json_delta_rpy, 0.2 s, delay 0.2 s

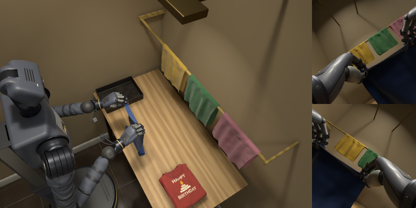R 481 -108 1127, 82 19 -53, 52 12 85, 0, tips 15 45 122, 21 56 125, 5 56 124, -12 51 122, -27 53 109. L 486 81 1130, 82 -23 -53, -51 13 -85, 0, tips 15 -43 122, 20 -56 125, 4 -57 124, -13 -53 122, -28 -55 109. Base. Camera 190 -693 2248, 33 49 -81, 86 -50 4

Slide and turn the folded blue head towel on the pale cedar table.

{"right": {"position": {"x": -1.2, "y": 0.2, "z": 25.9}, "rotation": {"roll": 1.4, "pitch": -4.7, "yaw": 0.0}}, "left": {"position": {"x": -1.6, "y": -0.3, "z": 26.2}, "rotation": {"roll": -1.7, "pitch": -4.9, "yaw": 0.0}}}
